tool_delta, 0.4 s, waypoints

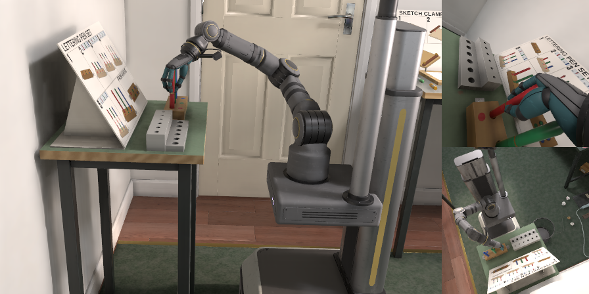R -132 383 1437, -17 97 -16, -70 -23 -67, 7, tips 13 30 104, 19 50 105, 3 47 105. Base. Camera 472, 1 37 93, 100 -4 0

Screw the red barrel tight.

R500500504499507470493t501511497i499492497m500495498
